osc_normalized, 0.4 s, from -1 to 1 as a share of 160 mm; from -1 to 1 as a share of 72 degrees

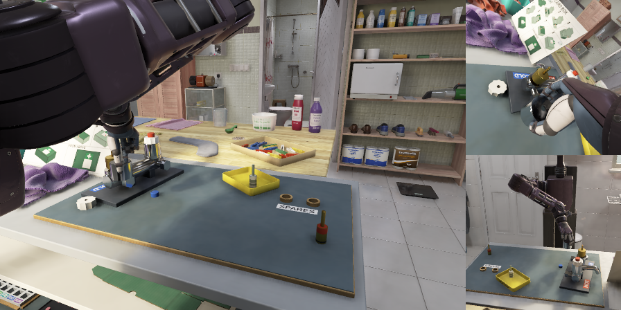R 444 54 928, 0 0 -100, 87 50 0, 44, tips 12 11 104, 21 67 105, 5 67 105, -8 33 50, -18 33 45. Base. Camera -114 -383 1155, 92 26 -30, 27 -96 -1

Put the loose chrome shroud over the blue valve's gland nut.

[0.260, 0.294, 0.389, 0.000, 0.000, 0.000, 0.29, 0.000, 0.000, 0.000, 0.000, 0.000, 0.000, 0.000, 0.000, 0.000, 0.001, 0.005, -0.010, -0.002, 0.007, -0.004, 0.000, 0.000, 0.000]
